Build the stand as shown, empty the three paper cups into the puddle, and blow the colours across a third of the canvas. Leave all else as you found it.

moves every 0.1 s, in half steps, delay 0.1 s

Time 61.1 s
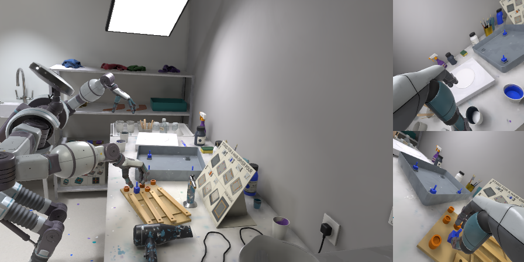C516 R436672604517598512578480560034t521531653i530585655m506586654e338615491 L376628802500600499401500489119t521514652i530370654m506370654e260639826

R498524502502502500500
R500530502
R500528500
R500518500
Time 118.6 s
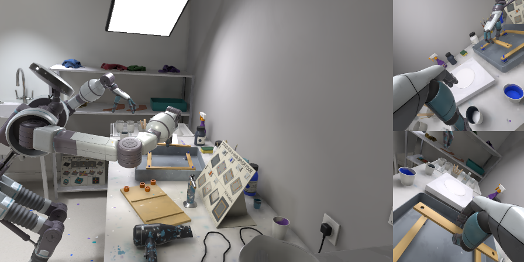C516 R466657724500600501492499600018t522539653i530577654m506577654e429629594 L376628802500600500401500489119t521514652i530370654m506370654e260639826

R503530534502494498500
R504526507
hold
hold
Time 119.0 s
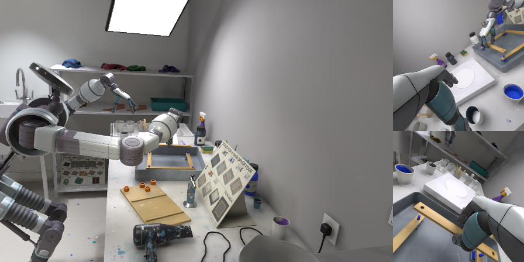C516 R467661731500600501488499599018t522539653i530577654m506577654e430631605 L376628802500600500401500489119t521514652i530370654m506370654e260639826

R498500500
hold
hold
R500524500500498500500
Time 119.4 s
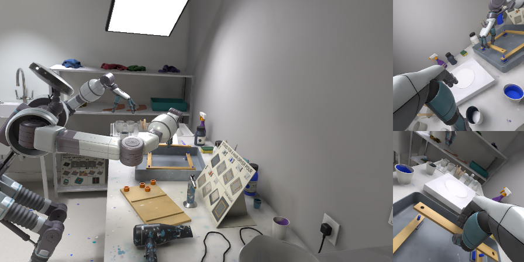C516 R467661731501600502488499599018t522539653i530577654m506577654e430631604 L376628802500600499401500489119t521514652i530370654m506370654e260639826

R498544502500496500500
R498542502500496500500
R500522502
R500514500
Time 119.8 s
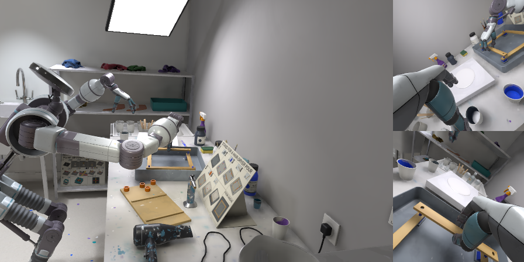C516 R467669731501600502486499599018t522539653i530577654m506577654e429635604 L376628802500600499401500489119t521514652i530370654m506370654e260639826

R498510500
R500506500
R500502500
hold
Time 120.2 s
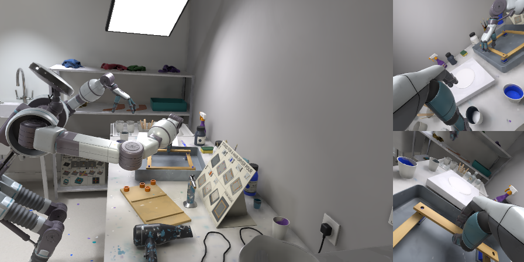C516 R466671731501600502486499599018t522539653i530577654m506577654e429636604 L376628802500600499401500489119t521514652i530370654m506370654e260639826

hold
R500506500
R500512500
R500518500e499502496
R500520500
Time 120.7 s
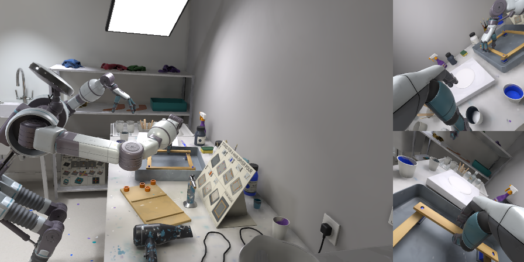C516 R466672731501600502486498599018t522539653i530577654m506577654e429637604 L376628802500600499401500489119t521514652i530370654m506370654e260639826

R500518500
R500518500
R498516500
R500520500
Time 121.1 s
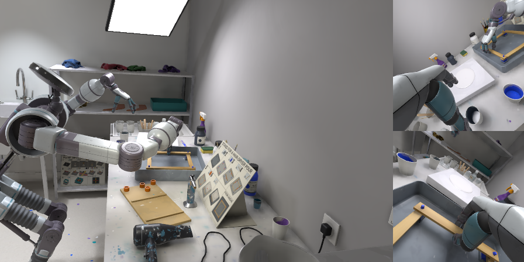C516 R467675731501600502486498599018t522539653i530577654m506577654e429638604 L376628802500600499401500489119t521514652i530370654m506370654e260639826

R500520500
hold
hold
R502502502500500500500
hold
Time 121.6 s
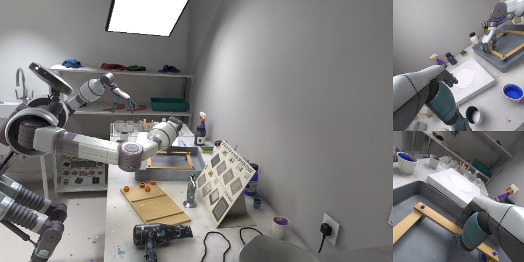C516 R467675731501600502486498599018t522539653i530577654m506577654e429638604 L376628802500600499401500489119t521514652i530370654m506370654e260639826

hold
hold
R500500500
hold
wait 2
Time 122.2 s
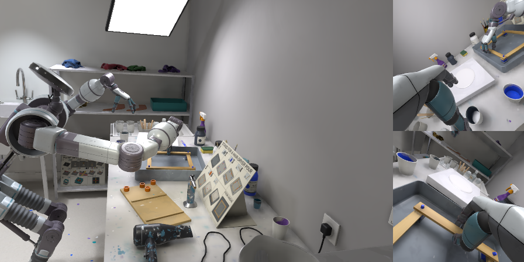C516 R467675731501600502486498599018t522539653i530577654m506577654e429638604 L376628802500600499401500489119t521514652i530370654m506370654e260639826

hold
Rt501517495i500489497m500493498
Rt501500500i500499500m500499500
Rt500499500i500501500m500501500
hold
Rt500500499i500501500m500501500
Ri500501500m500501500
Rt500496500i500505500m500506500
Rt499494501i500508500m500508500
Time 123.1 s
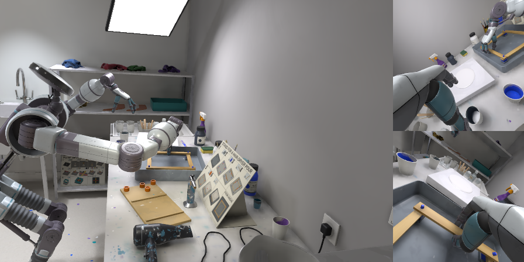C516 R467675731501600502486498599023t522536652i530579654m506579655e429638604 L376628802500600499401500489119t521514652i530370654m506370654e260639826

Ri500506500m500506500
Rt499497500i500502500m500502500
R500492500
R498480498
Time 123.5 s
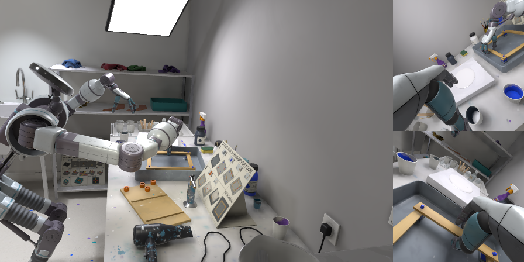C516 R467675731501600502486498599035t521530653i530586654m505586655e429638604 L376628802500600499401500489119t521514652i530370654m506370654e260639826

R495460487
R491438467
R488438441498502500500e501470447
R483464418e493484418
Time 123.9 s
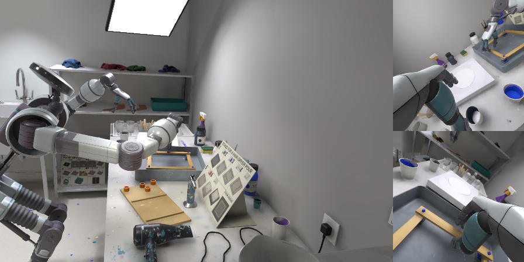C516 R466667728501600502486498599035t521530653i530585654m506585655e429635601 L376628802500600499401500489119t521514652i530370654m506370654e260639826

R480492402498504502500e486500403
R479500398498504502500e481506400
R477502399498504502500e478504403
R477502401498504502500e471504402
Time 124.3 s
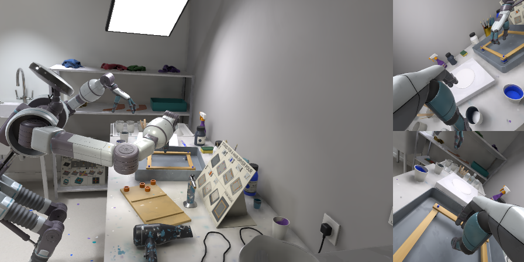C516 R461662706502600501489499599035t521530653i530585654m506585655e425633576 L376628802500600499401500489119t521514652i530370654m506370654e261639826

R477500401498504502500e468502405
R477500399498504502500e464502405
R477502399498504502500e460502408
R477502399e454500407
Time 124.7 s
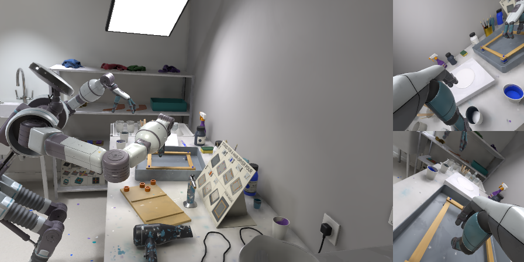C516 R456662685501600501492499600035t521530653i530585654m506585655e417634556 L376628802500600499401500489119t521514652i530370654m506370654e260639826

R477502399498504502500e451498412
R479500398e447494413
R477502401498504502500
R479500400498504500500
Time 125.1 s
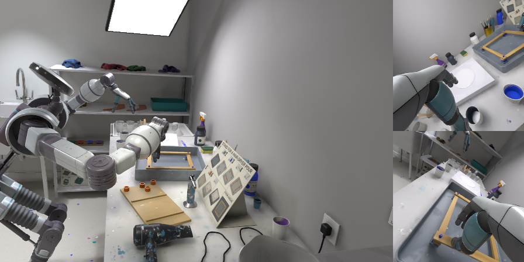C516 R451662663501600501495499600035t521530653i530585654m506585655e406633537 L376628802500600499401500489119t521514652i530370654m506370654e260639826

R477500401498504500500
R477500399
R477502399498504502500e430480427
R479500400e426476430
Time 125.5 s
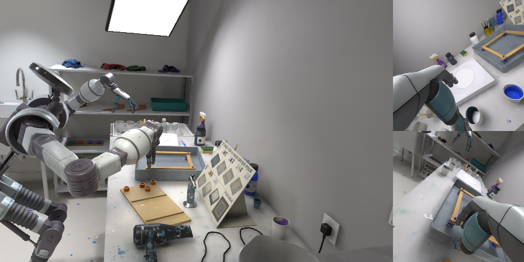C516 R446662644501600500497500600035t521530653i530585654m506585655e395632524 L376628802500600499401500489119t521514652i530370654m506370654e260639826

R478512406498504502500
R482534416
R487554439498502500500
R494556471
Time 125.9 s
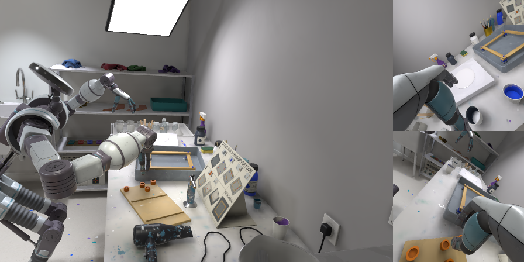C516 R441665624501600500500500600035t521530653i530585654m506585655e379628510 L376628802500600499401500489119t521514652i530370654m506370654e260639826

R498544492
R502522500
hold
hold
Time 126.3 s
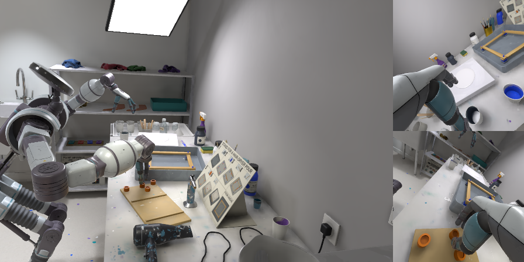C516 R441674620500600499500501600035t521530653i530585654m506585655e375629507 L376628802500600499401500489119t521514652i530370654m506370654e260639826

hold
R500510500
R500520500500500502500
R500528498
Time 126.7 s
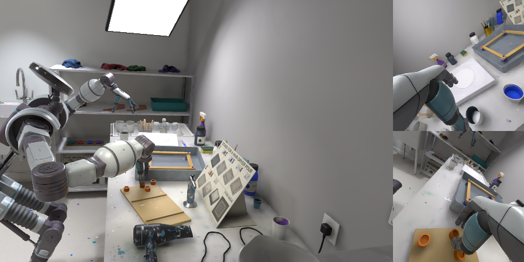C516 R441675620501600499501501600035t521530653i530585654m506585655e375629507 L376628802500600499401500489119t521514652i530370654m506370654e260639826

R500528500502500500500
R500518500
hold
hold
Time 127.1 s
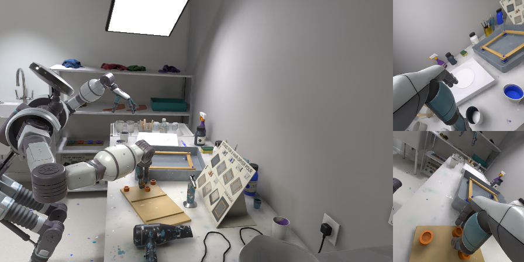C516 R441680620500600500500500600035t521530653i530585654m506585655e374630507 L376628802500600499401500489119t521514652i530370654m506370654e260639826

hold
Rt500503500i500498500m500496500
Rt500505500i500496500m500495500
Rm500495500
Rt500504500i500496500m500495500
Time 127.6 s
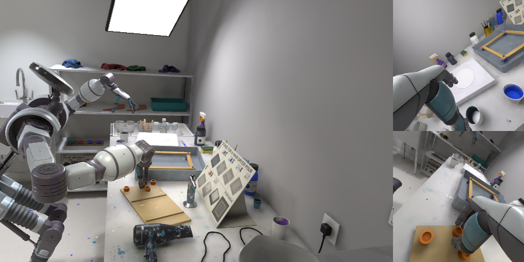C516 R441680620500600500500500600030t521532653i530583654m506582655e374630507 L376628802500600499401500489119t521514652i530370654m506370654e260639826

Rt500503500i500496500m500495500
Ri500496500m500495500
Rt500498500i500496500m500498499
Rt500501500i500499500
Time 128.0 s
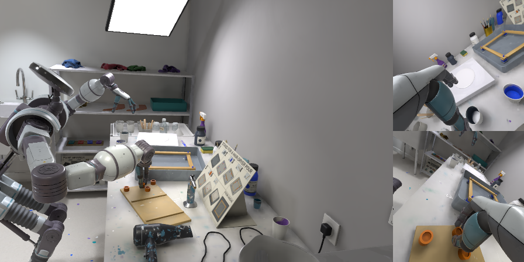C516 R441680620500600500500500600022t522535653i530579654m505577655e374630507 L376628802500600499401500489119t521514652i530370654m506370654e260639826

Rt501508498i500497499m500498499
Rt501514497i500495498m500497499
R500488500t501514497i500493498m501496499
R500464500i500492498m501495498
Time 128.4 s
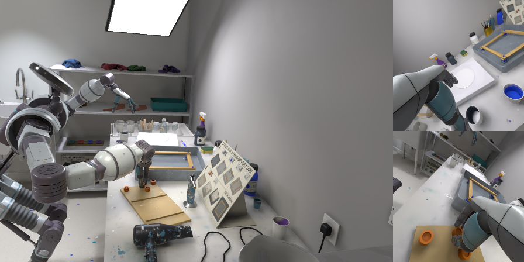C516 R441680620500600500500500600020t522537653i530578654m505577654e374630507 L376628802500600499401500489119t521514652i530370654m506370654e260639826

R500438508m501494498e511484506
R497420525t500512497
R497424552498504500500t500510497i499494498m500495498
R496448578498510500500t500508498i499495499m500496499
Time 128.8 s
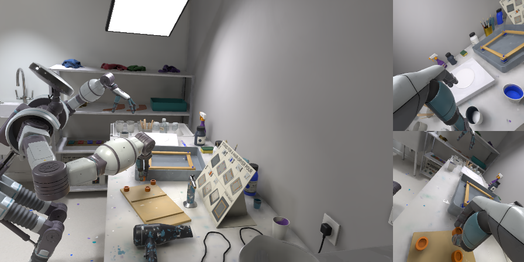C516 R440666623500600500501500600019t522537653i531577654m506576654e379628510 L376628802500600500401500489119t521514652i530370654m506370654e260639826

R496472597500514500500t500509498
R495486603502514500500i500494498e562506552
R495492605502512500500t501511497m500495498e563504556
R493494606500512500500t501512497i500493498
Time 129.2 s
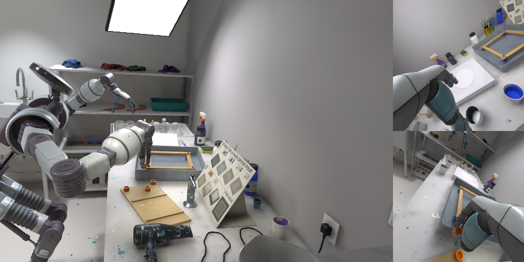C516 R440660641500600499509501600019t522537653i530577655m506576655e390629518 L376628802500600500401500489119t521514652i530370654m506370654e260639826

R493494606500512500500t501513497i499493498m500494498
R493494606502512500500
R493492604502512500500e559500576
R493492604502512498500e558496580
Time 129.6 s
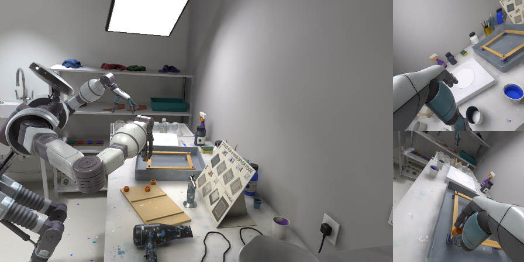C516 R438659664499600499518501598019t522538653i530577654m505576655e404631534 L376628802500600500401500489119t521514652i530370654m506370654e260639826

R495492605502512498500e554496583
R495494605502512500500e551498589
R495494605502512500500e548494592
R493494604502512498500
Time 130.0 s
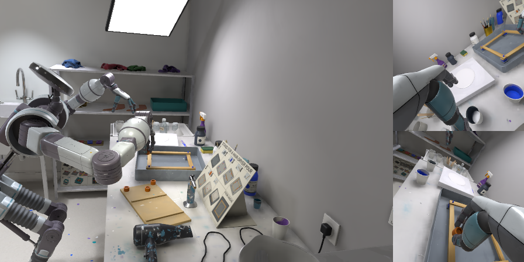C516 R437657689499600500528501596019t522538653i530577654m505576655e419630558 L376628802500600500401500489119t521514652i530370654m506370654e260639826

R493492604502512498500
R495494603500512500500
R495494605500512500500e530488604
R495494605502512498500e525484599
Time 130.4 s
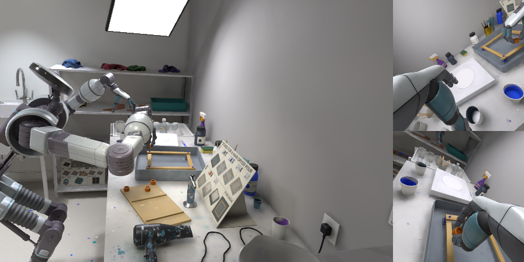C516 R436655709499600499536501593019t522538653i530577654m505576655e425629574 L376628802500600500401500489119t521514652i530370654m506370654e260639826

R495504585502510498500
R496528550
R500532520502504500500
R501520504
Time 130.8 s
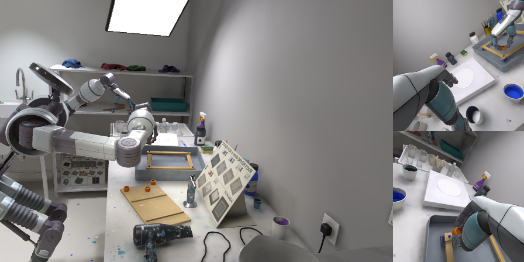C516 R435657727499600499542501591019t522538653i530577654m505576655e429628591 L376628802500600499401500489119t521514652i530370654m506370654e260639826

hold
hold
hold
R502522500500500498500
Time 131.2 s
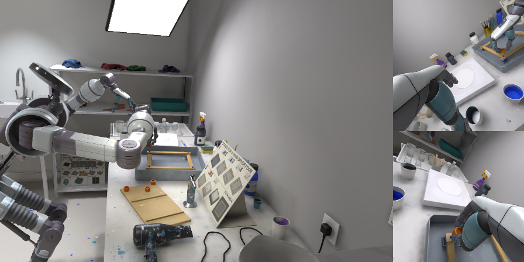C516 R435659727500600500543500590019t522538653i530577654m505576655e429629592 L376628802500600499401500489119t521514652i530370654m506370654e260639826

R502540500501500496500
R500538500
R500520500t500512497m501495498
R500514500
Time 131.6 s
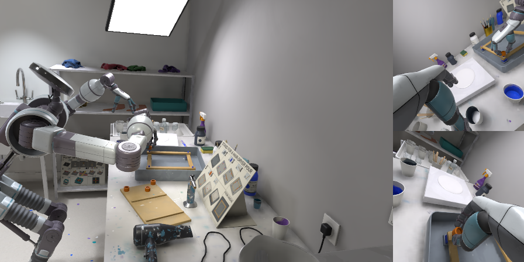C516 R435665727501600501543499590019t522538653i530577654m505576655e428633591 L376628802500600499401500489119t521514652i530370654m506370654e260639826

R500514500
R500514500
R500512500
R500508500
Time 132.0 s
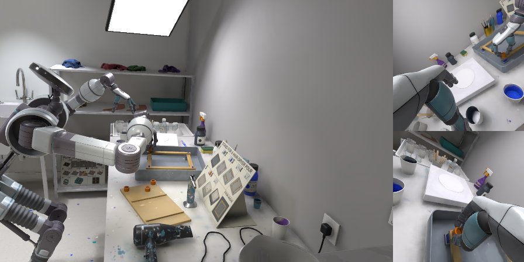C516 R435668727502600501543499590019t522537653i530577654m505576655e428635590 L376628802500600499401500489119t521514652i530370654m506370654e260639826

hold
hold
Rt500506498i500496499m500497499
Rt501500500i500499500m500499500
Rt500499500i500501500m500501500
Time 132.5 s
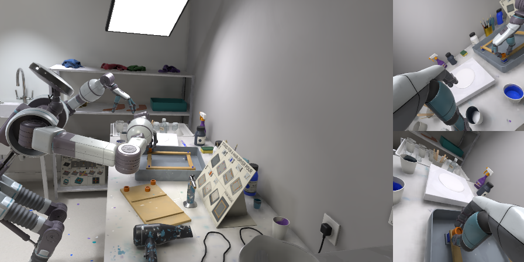C516 R435669728502600501543499590020t522536653i530577654m505576655e428635590 L376628802500600499401500489119t521514652i530370654m506370654e260639826

hold
Rt499500500i500501500m500502500
Rt500499500i500502500
Rt500495500i500506500m500506500
Rt500493500i500508500m500509500
Rt500495500i500505500m500507500
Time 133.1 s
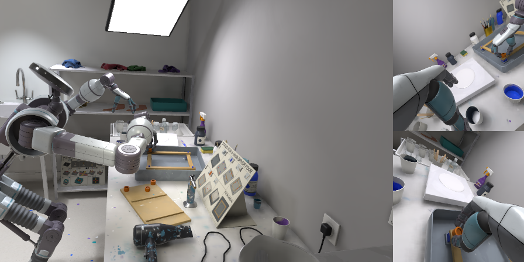C516 R435669727502600501543499590028t522533653i530582655m505581655e428635590 L376628802500600499401500489119t521514652i530370654m506370654e260639826

Rt500499500
Ri500499500m501500500
hold
R500492500e502486500
R500478500
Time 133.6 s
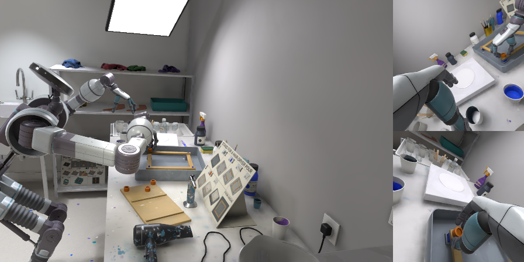C516 R435669727502600501543499590035t522530653i530585655m506586655e428635590 L376628802500600499401500489119t521514652i530370654m506370654e260639826

R500470502
R503474505
R512484518
R522494536
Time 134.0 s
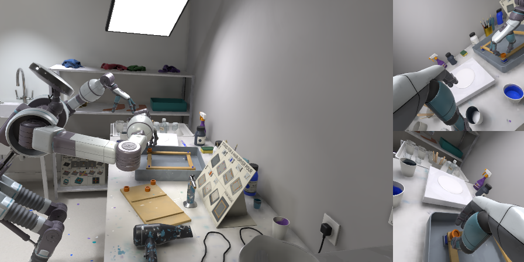C516 R436664728502600501543499590034t522530653i530585655m506586655e429631592 L376628802500600499401500489119t521514652i530370654m506370654e260639826

R520502539
R511506522
R503514504
R500524498
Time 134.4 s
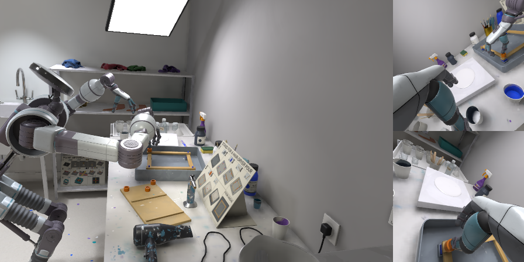C516 R439664735501600500543499590034t522530653i530585655m506586655e429632598 L376628802500600499401500489119t521514652i530370654m506370654e260639826

R500534498
R500540500
R500544500e497516496
R502542502
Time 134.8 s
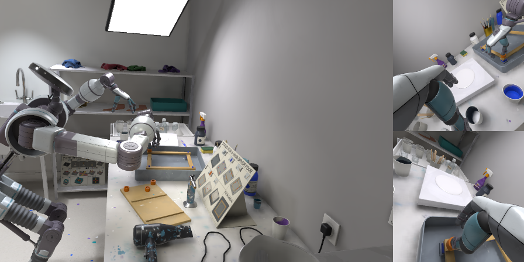C516 R439667734501600500543499590033t521531653i530585655m506586655e429634597 L375628801500600500401500489119t521514652i530370654m506370654e260639826

R505532503
R504512501502500500500
R504494501
R502478502
